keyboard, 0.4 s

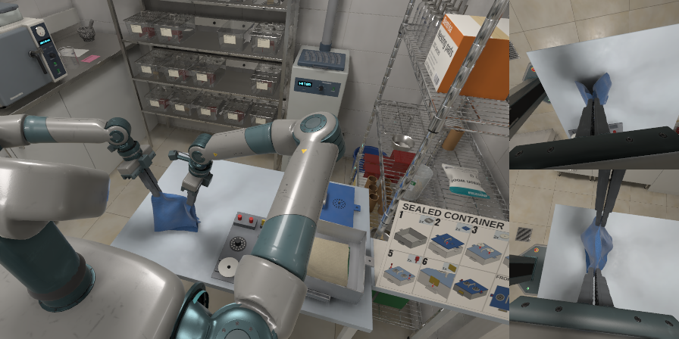R -207 760 665, -28 96 8, 29 0 96, 5. L -336 760 702, 28 96 -9, 29 0 96, 3. Base. Camera 912, 1 68 74, 100 -2 0

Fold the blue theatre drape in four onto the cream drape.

R> r25 q1 x1 L> d1 r25
